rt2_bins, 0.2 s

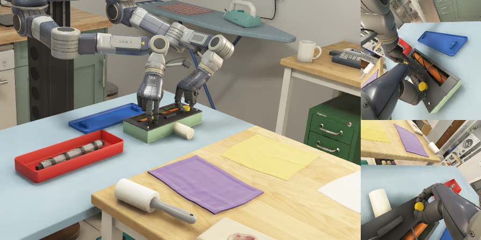R 634 -93 67, 0 0 -100, 61 -79 0, 18, tips 16 30 124, 24 63 126, 6 64 125, -10 43 56, -22 42 51. L 627 65 67, 0 0 -100, 22 98 0, 18, tips 16 -30 124, 24 -64 125, 6 -62 125, -10 -42 56, -22 -42 51. Base. Camera 1862 -1255 768, -64 67 -38, 70 71 7

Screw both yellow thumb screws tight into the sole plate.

0 128 128 128 128 128 128 247 127 127 128 128 129 128 128 129 128 128 128 128 128 128 128 128 128 128 128 128 128 246 128 130 129 128 127 128 128 128 128 128 128 128 128 128 128 128 128 128
